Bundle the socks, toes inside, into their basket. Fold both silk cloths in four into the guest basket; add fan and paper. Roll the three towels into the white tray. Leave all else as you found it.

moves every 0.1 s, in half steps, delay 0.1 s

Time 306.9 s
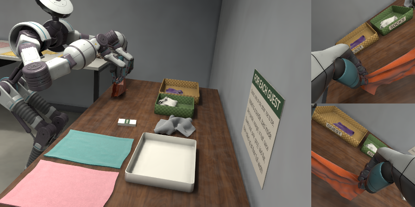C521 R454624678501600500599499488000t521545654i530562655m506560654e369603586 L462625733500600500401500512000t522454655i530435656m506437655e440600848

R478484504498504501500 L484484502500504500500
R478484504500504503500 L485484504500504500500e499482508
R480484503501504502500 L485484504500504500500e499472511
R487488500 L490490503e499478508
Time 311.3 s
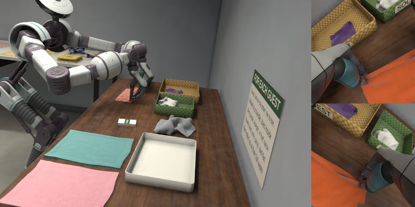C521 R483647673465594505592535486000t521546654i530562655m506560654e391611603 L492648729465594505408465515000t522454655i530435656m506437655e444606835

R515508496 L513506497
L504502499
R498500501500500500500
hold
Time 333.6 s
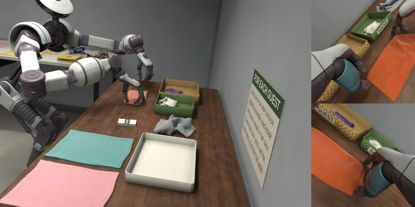C521 R480648661504600500600496503055t521531655i531633652m506579655e365614587 L494632730494600504417493556023t521464654i530421654m506421654e439602848

R500468500i500500501
hold
hold
Ri499500500
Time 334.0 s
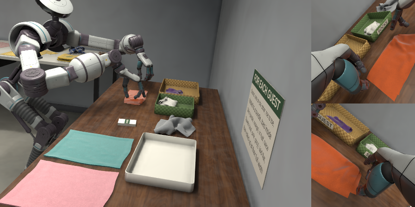C521 R480641661504600500600496504055t521531655i531633652m506579655e366612587 L494632730494600504417493556023t521464654i530421654m506421654e439602848

R498500501500498500500t500492499i499476505m500514500 L499500498t500501499i500499500m500498500
R488496507500486500500i499460503e491488492 L494500489499508498500t500505499i500495500m500495500
R477492513500474500500 L487500480499516498500t500508500i500492500m500491500
R471490515500466503500t500497499 L482500473499522498500t500511500i500489500m500490500
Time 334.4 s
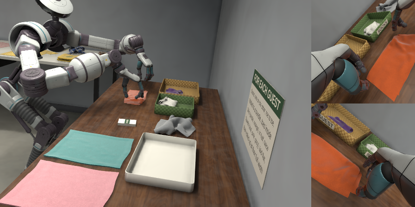C521 R478641662504600500599496510053t521524654i529603656m506591655e364611586 L493632728495600504419494559028t521466653i530418654m506418654e439603848

R469492516500464503500 L482498473499522498500t500510500i500490500m500491500e504498492
R469492516501464502500 L485500474497522500500t500507500m500494500e502498493
R469492516501466502500 L485500474497522500500
R469490516500466503500 L482500473497522500500
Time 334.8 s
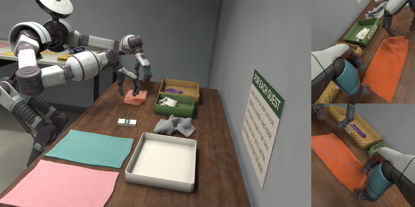C521 R473639665503600500595497531050t521523653i529593655m506593655e361609584 L490631723496600504428495569048t521476653i530407654m506408654e440603846

R469492516500464503500 L482502473497522500500
R471490515501464502500 L484500472497522500500
R471492515501464502500 L484500472499522498500
R469492516500466503500 L484500472499520498500
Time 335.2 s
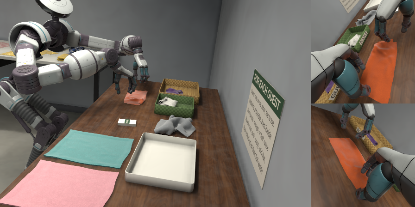C521 R466637669502600500583498556050t521523653i529593655m506593655e358607583 L486632717497600503442496581051t521477653i530406654m506407654e441604843

R469492516500466503500 L483500475497520500500
R469490516500466503500 L483500475497522500500
R471492515500464503500 L485500474499522498500
R469492516500464503500 L484500472499522498500
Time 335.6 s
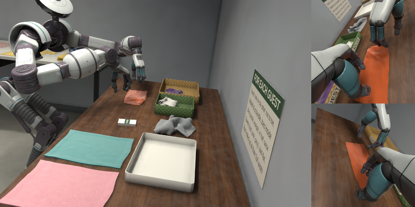C521 R461635672502600500569499572050t521523653i529593655m506593655e358607582 L483632713499600502453498588051t521477653i530406654m506407654e442605841

R469492516500466503500 L484500472497522500500e506500485
R469492516500466503500e510496503 L482500473497522500500
R471492517500464503500e514496505 L484500472497522500500
R477494523500464503500 L479502463500522500500
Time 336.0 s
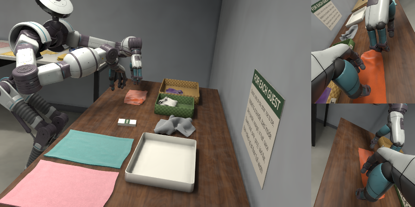C521 R454633676501600499546500589050t521523653i529593655m506593655e360607583 L479632706500600501469499595051t521477653i530406654m506407654e444606836

R483498531500462503500 L475504454500524500500
R487500535501462502500 L471504446500526500500
R487500535501462502500 L473504448500528500500
R485500537500462503500 L471504446500528500500
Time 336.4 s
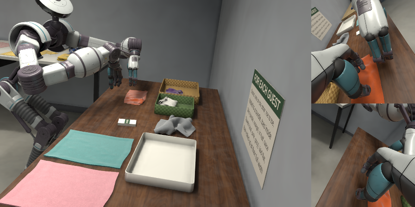C521 R450633682501600500521500598050t521523653i529593655m506593655e367609587 L474632697500600501486499599051t521478653i530406654m506407654e446607826

R486500534498464501500 L471504449498526501500
R491500522500476500500 L483504468498516501500
R496500508
R498500501
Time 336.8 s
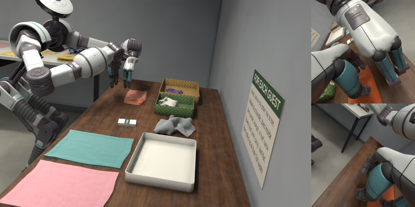C521 R448633687501600499501501600050t521523653i529593655m506593655e372611590 L470633689500600500501500600051t521477653i530406654m506407654e447608820

hold
B501500500
L500500500 B509504500
B522511500
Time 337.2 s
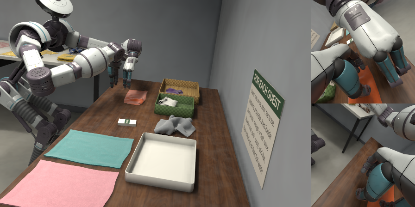C521 R447633687501600500500500600050t521523653i529593655m506593655e372611590 L470633689500600500501500600051t521478653i530406654m506407654e448608820

B536518499
B545523499
B547523499
B540520500
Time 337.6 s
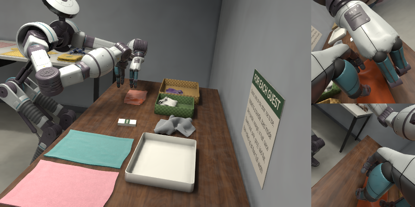C521 R463633692501600500501500600050t521523653i529593655m506593655e390611596 L486633694500600500501500600051t521478653i530406654m506407654e466608825

B527514500
hold
hold
hold
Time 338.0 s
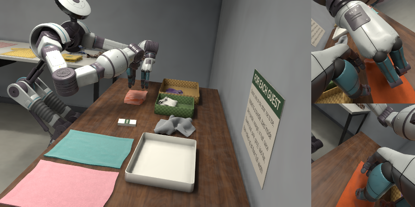C521 R475633696500600500501500600050t521523653i529593655m506593655e399611598 L497633697499600500501500600051t521478653i530406654m506407654e474608828

hold
hold
hold
hold
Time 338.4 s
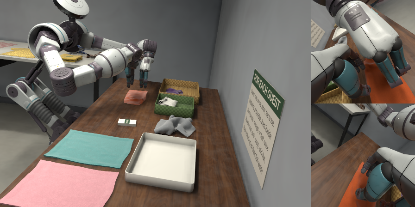C521 R473633695501600500501500600050t521523653i529593655m506593655e398611598 L495633697500600500501500600051t521478653i530406654m506407654e473608828

hold
hold
hold
R500504500 L500504500
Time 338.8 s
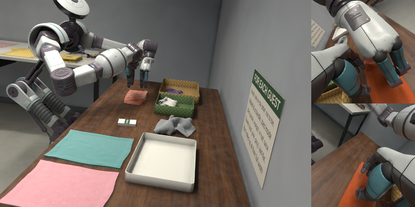C521 R473633695501600500501500600050t521523653i529593655m506593655e398611598 L495633697500600500501500600051t521478653i530406654m506407654e473608828

R502520499 L499520498
R502538499 L496540498
R503550498 L496554498
R504552499498500501500 L496554498
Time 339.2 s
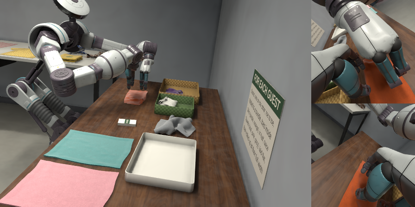C521 R473638695500600500501500600050t521523653i529593655m506593655e396614598 L494638696500600500501500600051t521478653i530406654m506407654e472612828

R503552500 L496552498
R503546500 L495548496
R500530500 L498530497
L499512498
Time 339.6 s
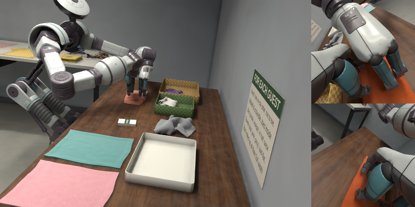C521 R474647695500600499501501600050t521523653i529593655m506593655e395617599 L494647696500600500501500600051t521478653i530406654m506407654e471617828

hold
R500500500
hold
R500506500 L500506500
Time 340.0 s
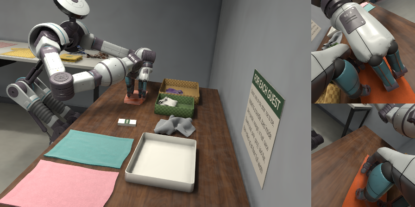C521 R474648695500600499501501600050t521523653i529593655m506593655e395618599 L494649696500600500501500600051t521478653i530406654m506407654e471617828

R500510500 L500510500e501496502
R500514500 L500514500
R500512500 L500512500
R500508500
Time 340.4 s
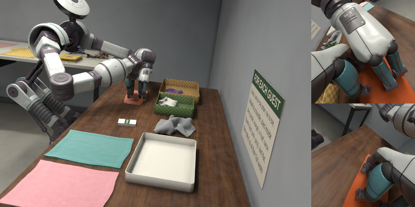C521 R474650695500600499501501600050t521523653i529593655m506593655e395618599 L494651696500600500501500600051t521478653i530406654m506407654e471617829

hold
Ri501500500
Rm500501500
L500502500
L500504500
R499506498 L500506500
Li500501501
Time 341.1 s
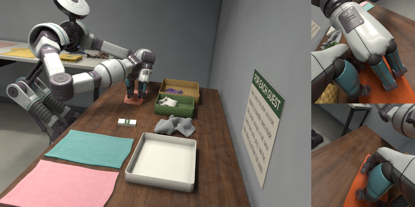C521 R474651695500600500501500600050t521523653i530593655m506593654e395619599 L494651696500600500501500600051t521478653i530407654m506407654e470618829

Ri500501500
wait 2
Rt500503500i500497500m500497500 L501506502503500500500t500496500i500504500m500503500
Rt500505500i500496500m500495500 Lt500495500i500506499m500505500
hold
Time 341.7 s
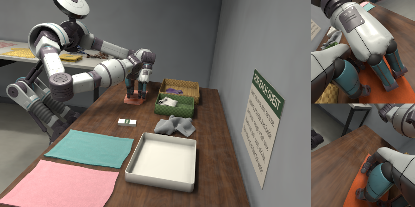C521 R474651695500600500501500600048t521524653i530592654m506592654e394619599 L494651696500600500501500600048t521476653i530408655m506408654e470618829

Rt500504500i500496500m500495500 Lt500496500i500506500m500505500
Rt500504500i500496500m500495500 Lt500496500m500504500
Ri500496500 L502506499i500504500m500504500
Rt500504500i500496500m500495500 Lt500496500i500506500m500505500
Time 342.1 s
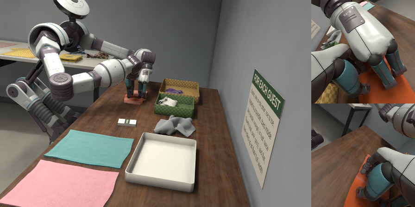C521 R474651695500600500501500600039t521528653i530589654m506586654e394619599 L494651696500600500501500600037t521471653i530413655m506414654e471618829

Rt500504500i500496500m500495500 Lt500496500i500506500
Rt500504500i500496500m500495500 Lt500496500i500505500m500505500
Rt500504500i500496500m500495500 Lt500496500i500506500m500505500
Rt500504500i500496500m500495500 Lt500496500i500506500
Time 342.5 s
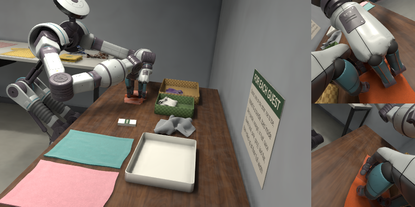C521 R474651695500600500501500600031t521532653i530585654m506581654e394619599 L494651696500600500501500600029t521468653i530418655m506419654e471618829

Rt500505500i500496500m500495500 Lt500496500i500506500m500505500
Rt500505500i500496500m500495500 Lt500495500i500506500m500505500
Rt500505500i500496500m500495500 Lt500495500i500506500m500505500
Rt500505500i500496500m500495500 Lt500495500i500506500m500505500
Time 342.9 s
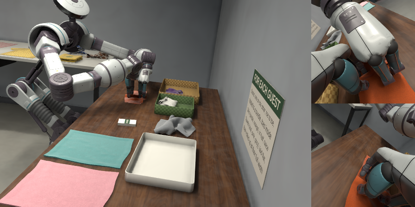C521 R474651695500600499501501600020t521537653i530580654m506575654e395619599 L494651696500600500501500600017t522463653i529425655m506425654e471618829

Rt500505500i500496500m500495500 Lt500495500i500507499m500505500
Rt500505500i500496500m500495500 Lt500495500i500507499m500505500
Rt500506500i500496500m500495500 Lt500495500i500506500m500505500
Rt500506500i500496500m500495500 Lt500495500i500505500m500505500
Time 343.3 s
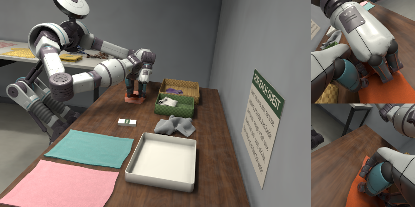C521 R474650695500600499501501600011t521541654i529576654m506569655e395619599 L494651696500600500501500600005t522458654i529433655m506431654e471618829

Rt500507500i500495500m500495500 Lt499494500i500506500m500505500
Rt500507499i500495500m500494500 Lt500494500i500506499m500505500
Rt500508499i500495500 Lt500496499i500503499m500501499
Rt501503499i500495500 Lt500490497i500508497m500504498
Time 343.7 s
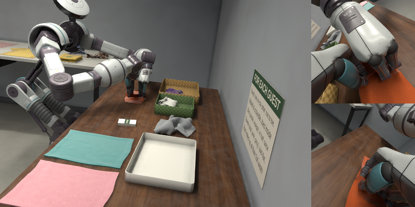C521 R474650695500600499501501600001t521546654i529571655m506564655e395618599 L494651696500600501501499600000t522455655i530435656m506435655e471617829

Ri500494500m500499499 Lt501484495i500512496m501506497
Ri500494500 Lt501481494i499514495m501508497
Ri500493499 Li499514495
Rt501508498i500495498m500496499
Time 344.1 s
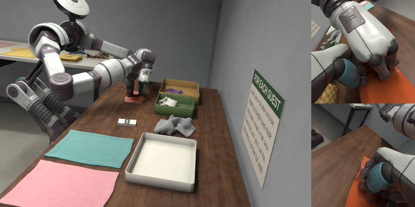C521 R474650695500600499501501600000t521545654i530567656m506564655e395619599 L494651696500600501501499600000t522455654i530436655m506436655e471618829

Rt501514496i500493497m500494498
Rt502519494i500491495m501492496
hold
hold
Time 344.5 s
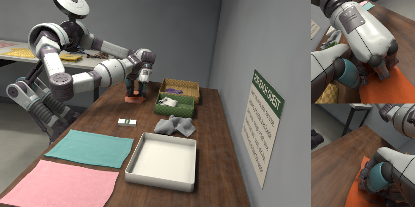C521 R474650695500600499501501600000t521546654i530565655m505563655e395619599 L494651696500600501501499600000t522455654i530436655m506436655e471617829

Rm500493497
hold
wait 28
R502498499e500492497 L501500502
R502490499 L501492502
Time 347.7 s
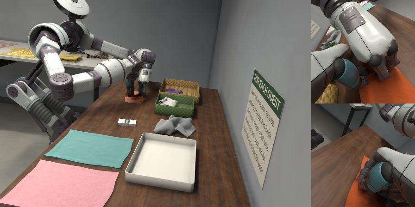C521 R474650695500600499501501600000t521547654i530565654m505563655e395618599 L493651696500600501501499600000t522455654i530436655m506436655e471617829

R502484499 L501484502
R500480500 L500480500
R498478501 L500478500
R498476501 L500478500
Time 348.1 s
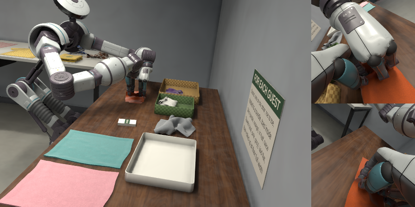C521 R474647695500600499501501600000t521547654i530565654m505563655e396616599 L494647696500600501501499600000t522455654i530436655m506436655e471616828

R501470502500502500500 L503470500500502500500
R502462503500504500500 L504462499500504500500
R502458503500506500500 L503456498500506500500
R504456505500506500500 L503454498500506500500
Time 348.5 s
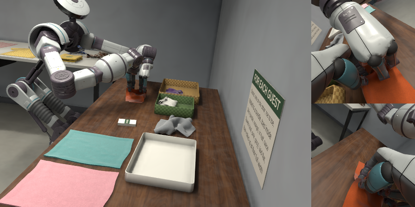C521 R474639696500600499503501600000t521547654i530565654m505563655e397614599 L494640696500600501503499600000t522455654i530436655m506436655e472612827

R504456505500506500500 L504456499500506500500
R504456505500506500500e510478500 L504456499500506500500e508472491
R504456505500506500500e510476500 L504456499500506500500e508470491
R502456503500506500500 L503454498500504500500
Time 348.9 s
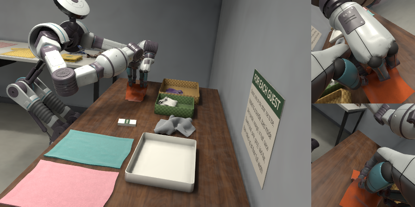C521 R475630697500600499507501600000t521547654i530565654m505563655e399610599 L495631695500600501508499600000t522455654i530436655m506436655e474607825

R502458503 L503456498500504500500
R504458505501506502500 L504454499500506500500
R510456510500506500500 L509456506500506500500
R514454515500506500500 L516456511500506500500
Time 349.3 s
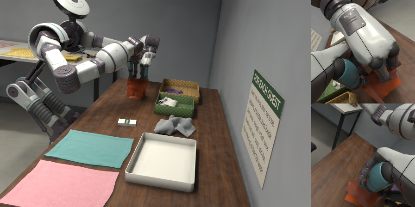C521 R476621698500600499511501599000t521547654i530565654m505563655e402607600 L496622695500600500511500599000t522455654i530436655m506436655e475603824

R516454518500504500500 L518454514
R517456519500504500500 L518456514500504500500
R519456518500506500500 L517456515501506502500e504470499
R517460515 L517458512
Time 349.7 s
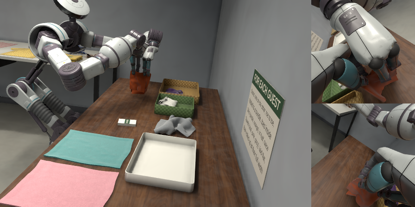C521 R480612702500600499514501599000t521547654i530566654m505563655e409604603 L499613698500600500515500599000t522455654i530436655m506436655e476598823

R510474510 L512472509500502500500
R504490505500502500500
hold
hold
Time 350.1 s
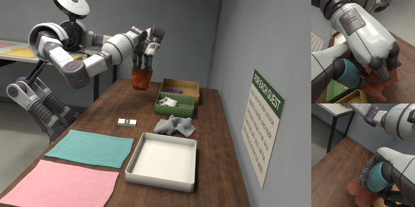C521 R481609703500600499516501599000t521547654i530566654m505563655e411602604 L501609699500600500515500599000t522455654i530436655m506436655e476596823

hold
hold
hold
hold
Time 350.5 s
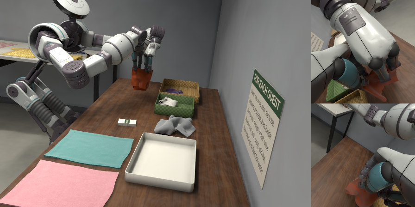C521 R481609703500600499516501599000t521547654i530566654m505563655e411602604 L501609699500600500515500599000t522455654i530436655m506436655e476596823

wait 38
R517494512e519488511 L519492511
R535486523 L537486525
R547482532 L548482534
R547482532 L548484534
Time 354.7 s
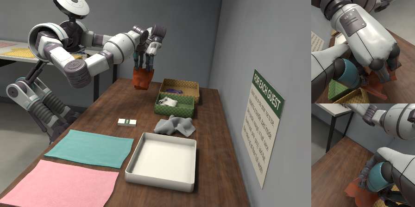C521 R484607705500600500516501599000t521547654i530566654m505563655e414601606 L504608701500600500515500599000t522455654i530436655m506436655e476595824

R544482532 L545482529
R544482532 L546482530
R550488545 L551488544e498486517
R558496559 L559496561e497488525
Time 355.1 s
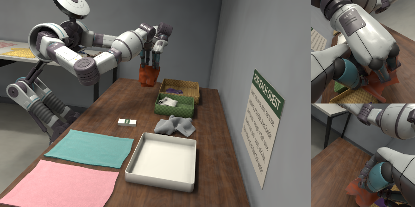C521 R494604711499600500516501599000t521547654i530566654m505563655e424599614 L513604708500600500515500599000t522455654i530436655m506436655e476593825

R563500570499500498500 L563500570e497492525
R562502571 L563502570e495496524
R561500569 L561500567e496494521
R559498568 L561500567e496492518
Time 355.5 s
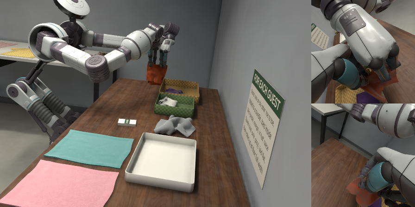C521 R506604724499600499516501599000t521547654i530566654m505563655e436597627 L526604721499600500515500599000t522455654i530436655m506436655e475592830

R559500568 L561498567
R562500568 L562500568
R562500568 L562500568
R562500571e540482575 L562502568
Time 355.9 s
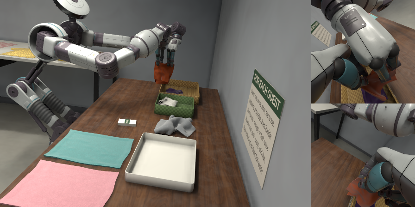C521 R520603739499600499516501599000t521547654i530566654m505563655e448594645 L540604736499600500516500599000t522455654i530436655m506436655e475590833

R561500569e538478576 L562500568
R561500569e535476579 L562500568
R561498569 L561498567
R561500569 L561498567
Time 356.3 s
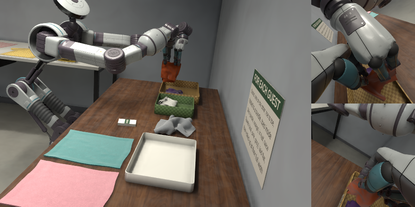C521 R531603751499600499516501599000t521547654i530566654m505563655e454590657 L551604748499600500516500599000t522455654i530436655m506436655e475588833

R561500569 L561500567
R558500569 L559502568e506466478
R543504570 L544504567e502470493
R526506571 L526506571
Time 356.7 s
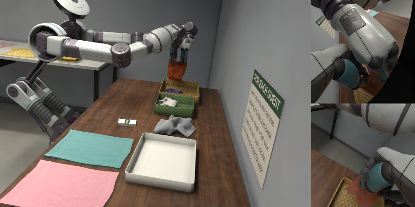C521 R545604767498600499516501599000t521547654i530566654m505563655e461584681 L565604764499600500516500599000t522455654i530436655m506436655e476581829

R514510575 L516508571
R514510575e507482565 L516510573
R514512575e503468560 L515512572
R514512567e503462556 L514514567
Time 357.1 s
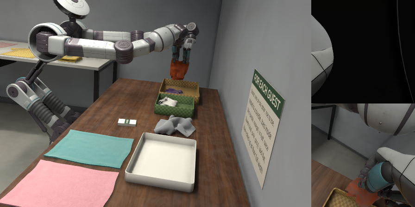C521 R549606782499600499516501599000t521547654i530566654m505563655e462580695 L568606778500600500515500599000t522455654i530436655m506436655e475581833

R508522544e500474530 L510522543
R502534516e500494500 L505534516
R502542499e499502483 L502542499
R500542493e500504477 L502540493
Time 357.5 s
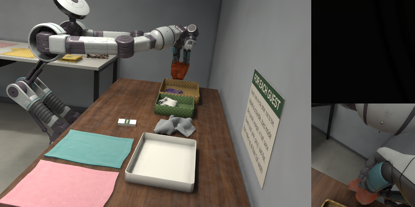C521 R550611789499600499516501599000t521547654i530566654m505563655e462577698 L570611786500600500515500599000t522455654i530436655m506436655e475583835

R497528482504500499500e499508463 L497530482504500499500
R493514468506500498500e499504443 L496512468506500498500
R492502456509500498500e497504434 L493500455508500497500
R491502452507500500500 L492500450507502500500
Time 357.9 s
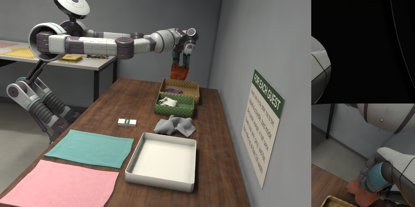C521 R550616786500600501516499599000t521547654i530566654m505563655e462578692 L570616783500600503515497599000t522455654i530436655m506436655e475585835

R492502453508500501500 L493502455507502500500
R493504455508500501500 L494504459507500500500
R493506458507500500500 L493504458506500498500
R494504459507500500500 L494500459506500498500
